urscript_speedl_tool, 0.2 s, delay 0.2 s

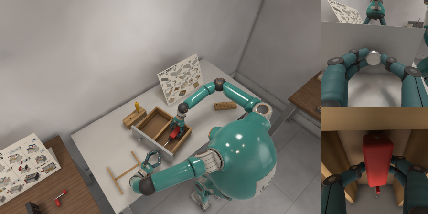R 89 1335 763, -20 95 -24, 80 1 -60, 34, tips 0 -22 142, 12 30 148, -12 30 148. L -42 1336 587, 60 2 80, 80 -1 -60, 20, tips 0 19 144, 12 -18 145, -12 -18 145. Base. Camera 1403, -1 80 60, 100 2 0

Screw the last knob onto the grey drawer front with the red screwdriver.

speedl(in_tool([-0.007, 0.001, 0.002, 0.00, 0.00, 0.00]), a=5) # right
rq_move(215) # right
set_thumb([0.000, 0.000, 0.000]) # right
set_index([0.000, 0.000, 0.000]) # right
set_middle([0.000, 0.000, 0.000]) # right
speedl(in_tool([0.000, 0.000, 0.000, 0.00, 0.00, 0.00]), a=5) # left
rq_move(244) # left
set_thumb([0.000, 0.000, 0.000]) # left
set_index([0.000, 0.000, 0.000]) # left
set_middle([0.000, 0.000, 0.000]) # left
set_base([0.000, 0.000, 0.00])
